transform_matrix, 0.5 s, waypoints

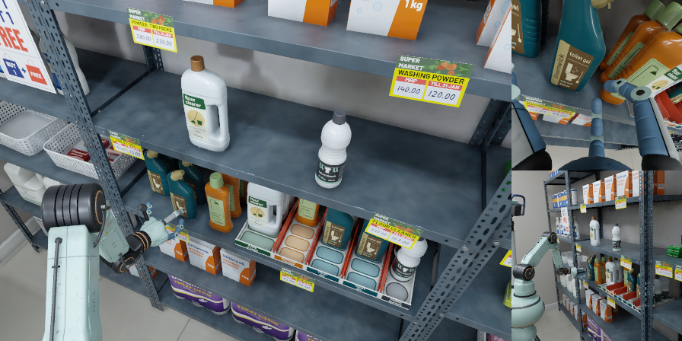R 575 190 106, 96 -14 -26, -14 -99 0, 89, tips 0 -115 124, 18 10 147, -18 11 147. Base. Camera -39 -378 1071, 66 30 -69, 41 -91 0
matrix: 0.259 -0.143 0.955 0.575 -0.033 -0.990 -0.139 0.190 0.965 0.004 -0.261 0.106; gripper: 0.089; thumb: 0.000 -0.115 0.124; index: 0.018 0.010 0.147; middle: -0.018 0.011 0.147
base: 0.000 0.000 0.000

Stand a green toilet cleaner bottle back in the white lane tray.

matrix: 0.256 -0.156 0.954 0.662 -0.046 -0.988 -0.149 0.181 0.966 -0.006 -0.260 0.107; index: 0.018 0.011 0.146; middle: -0.019 0.011 0.147
